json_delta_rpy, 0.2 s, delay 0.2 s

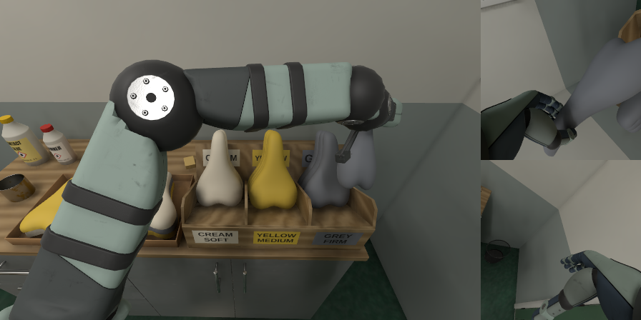R 447 -416 1339, 0 -1 -100, 91 -42 1, 81, tips 13 -10 103, 18 89 104, 3 90 105, -11 90 102. L 643 -66 1293, 81 31 -50, -35 94 1, 25, tips 12 -20 104, 18 -58 105, 3 -57 105, -10 -56 102. Base. Head 23 41. Camera 133 24 1548, 69 30 -66, 39 -92 -1

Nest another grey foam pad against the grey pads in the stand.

{"right": {"position": {"x": -0.1, "y": 1.4, "z": 0.4}}, "left": {"position": {"x": -0.2, "y": 1.3, "z": 0.1}, "grip": 0.13}, "base": {"forward": -0.1, "left": 0.8, "turn_left": 0.0}}
